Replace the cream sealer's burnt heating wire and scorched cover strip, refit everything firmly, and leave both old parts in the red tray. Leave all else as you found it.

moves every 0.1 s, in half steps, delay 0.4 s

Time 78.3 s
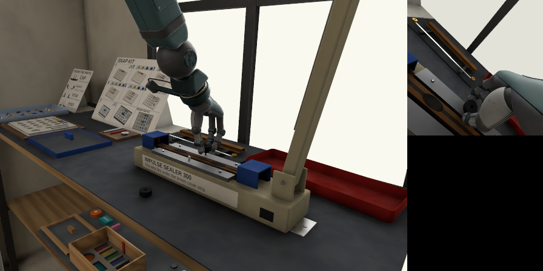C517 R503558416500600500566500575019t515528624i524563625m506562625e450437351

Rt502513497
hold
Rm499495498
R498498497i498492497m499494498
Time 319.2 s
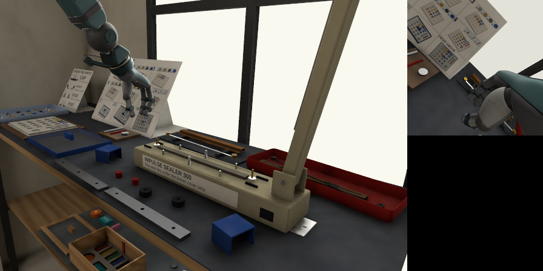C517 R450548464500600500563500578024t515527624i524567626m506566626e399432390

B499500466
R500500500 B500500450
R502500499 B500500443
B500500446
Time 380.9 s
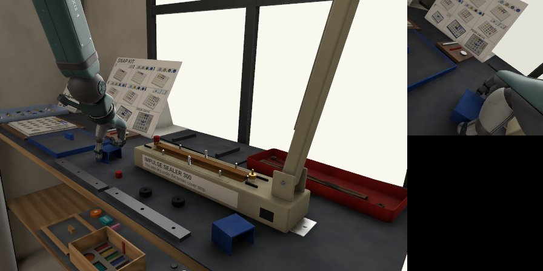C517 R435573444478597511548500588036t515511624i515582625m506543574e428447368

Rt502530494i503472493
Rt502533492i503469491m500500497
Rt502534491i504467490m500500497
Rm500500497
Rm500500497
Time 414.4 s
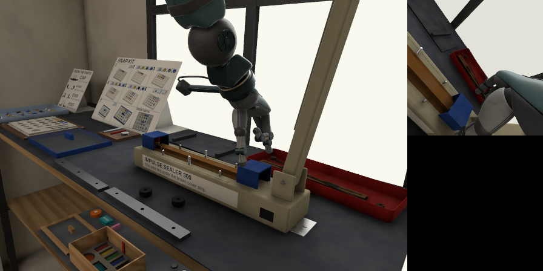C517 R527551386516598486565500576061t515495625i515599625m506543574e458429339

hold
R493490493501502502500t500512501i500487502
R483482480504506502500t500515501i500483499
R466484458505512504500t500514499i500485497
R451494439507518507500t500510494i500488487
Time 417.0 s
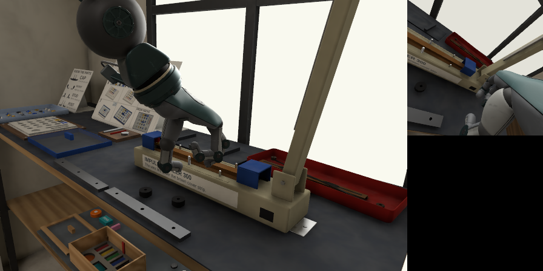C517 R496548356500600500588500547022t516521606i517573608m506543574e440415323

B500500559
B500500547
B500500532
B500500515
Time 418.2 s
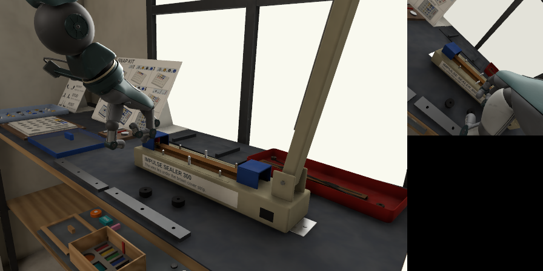C517 R466548383500600500567500574022t516521606i517573608m506543574e425415333

B561500500
B556500500
B547500500
B536500500
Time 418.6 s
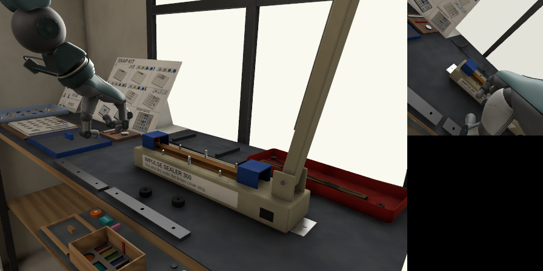C517 R450548397500600500567500574022t516521606i517573608m506543574e407415348

B523500500
B510500500
hold
hold
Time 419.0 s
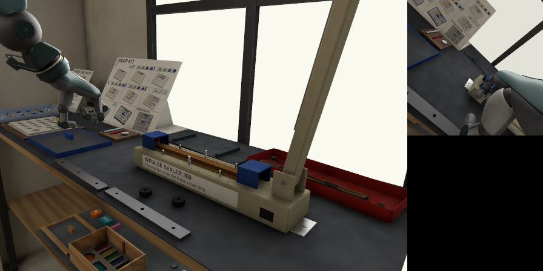C517 R430548415500600500567500574022t516521606i517573608m506543574e389415364

hold
hold
hold
hold
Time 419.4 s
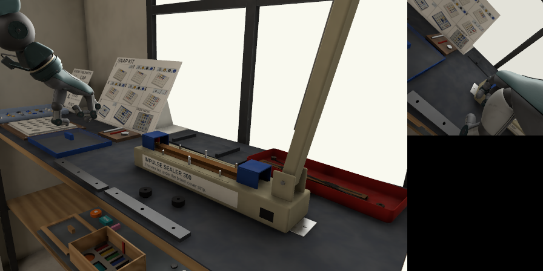C517 R425548419500600500567500574022t516521606i517573608m506543574e384415368

R500512500
R497526499
R498546497
R496560493
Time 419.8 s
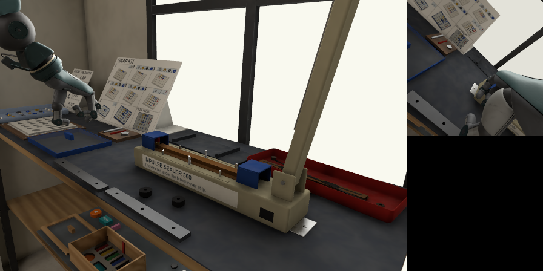C517 R426548419500600500567500574022t516521606i517573608m506543574e385415368

R495566496
R496564498
R499550498
R500534500
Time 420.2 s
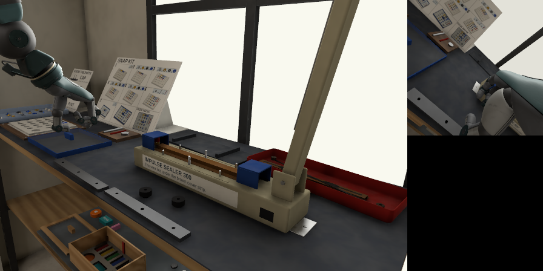C517 R425554418500600500567500574022t516521606i517573608m506543574e389418373

R500516500
hold
hold
R499514498
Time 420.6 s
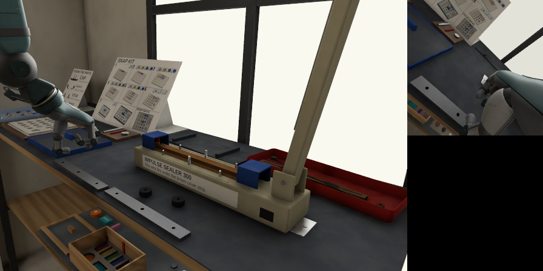C517 R425567418500600500567500574022t516521606i517573608m506543574e398427383

R498530497
R496540498
R495542496
R496534498
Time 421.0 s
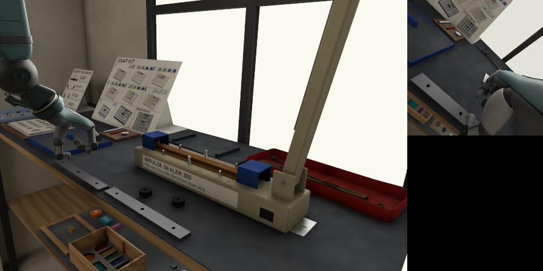C517 R425569418500600500567500574022t516521606i517573608m506543574e400429385

R499524498
R500518500
R500516500
hold
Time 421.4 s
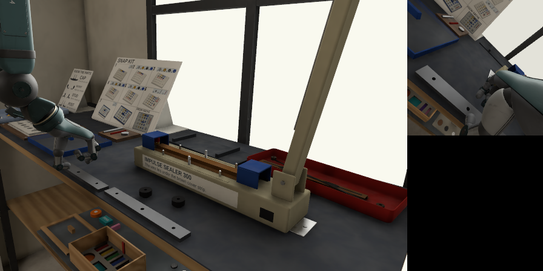C517 R424576417500600500567500574022t516521606i517573608m506543574e404435390

R500502500
hold
hold
Rt501505500i501495500
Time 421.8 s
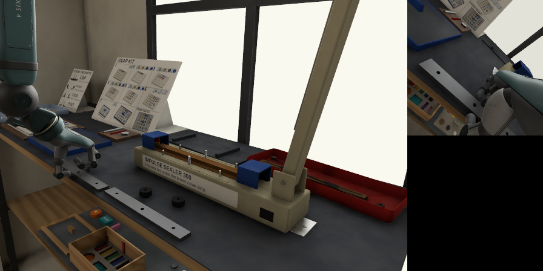C517 R424581417500600500567500574022t516521606i517573608m506543574e407440393

hold
Ri501495500
Ri500495500
Rt500502500i500495500
Ri499500500
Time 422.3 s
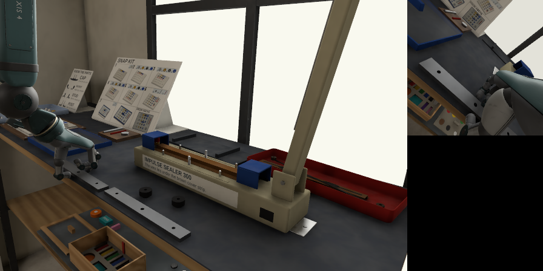C517 R424581417500600500567500574021t516521606i517572608m506543574e407440393

Rt500503500
Rt500500499i501498499m500500499
Rt500502499i501494498m500500497
Rt500503498i501492497
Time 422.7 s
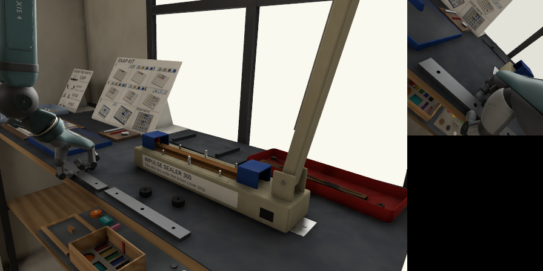C517 R424581417500600500567500574013t517526606i518565608m506543574e407440393

Rt500504499m500500497
Rt501505498i501494498m500500497
Rm500500497
Rm500500497
Rt500504498m500500497
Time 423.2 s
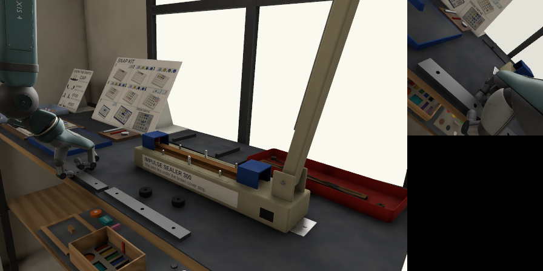C517 R424581417500600500567500574012t517527606i518564607m506543572e407440393

R500500500
R500494500m500500497
R500486500
R500482500
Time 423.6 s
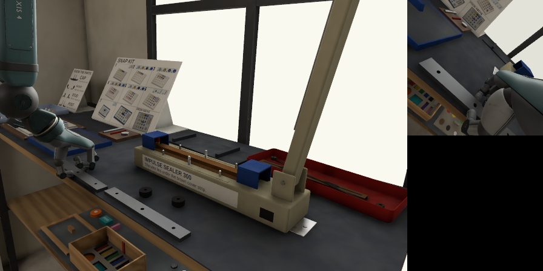C517 R424581417500600500567500574011t518528606i518565608m506543568e407440393

R500478500t500504498i501493497m500501498
R500470500
R500460500
R499458498
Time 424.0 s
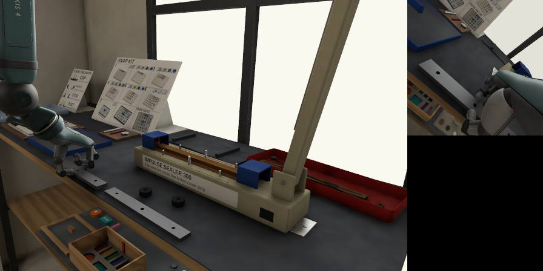C517 R424579417500600500567500574011t518528607i518565608m506543565e406439392

R500462500
R500476500
hold
hold
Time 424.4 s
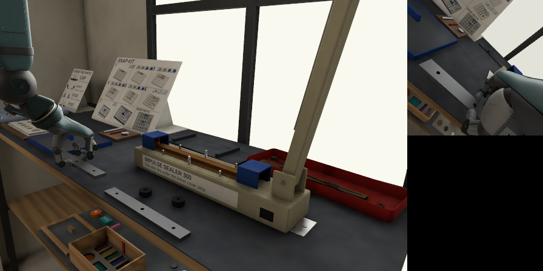C517 R424572417500600500567500574012t518528607i517565608m506544563e403433388

hold
R500490500
R500482500
R500478500
R500478500
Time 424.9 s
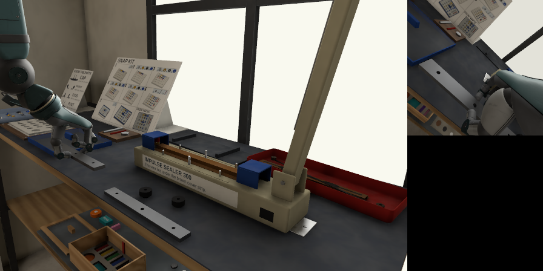C517 R424568417500600500567500574012t518528607i517564608m506544563e399428384

R502476503
R503476505
R503472505
R503470508
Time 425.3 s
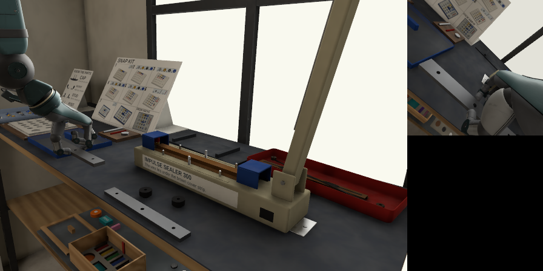C517 R424566417500600500567500574012t518528607i517564608m506544563e397426382

R512476526500498500500
R525484546500496500500
R533492562500496500500
R536496567500496500500
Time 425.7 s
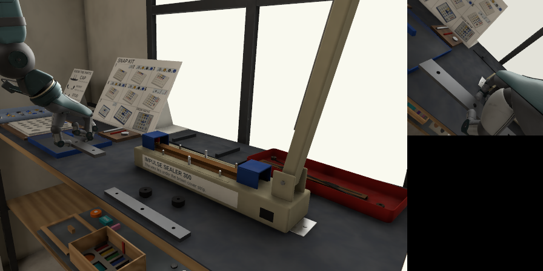C517 R424560418500600500567500574012t518528607i517564608m506544563e393422378

R535498570500496500500
R535498570500496500500
R535498570502496499500
R534498568502496499500
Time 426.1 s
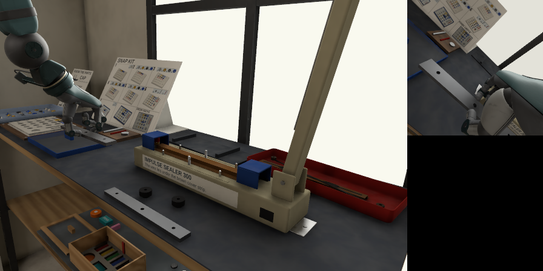C517 R429557426500600500565500576012t518528607i517564608m506544563e392422378

R534500568
R536498567502498499500
R536498567502496499500
R532498565
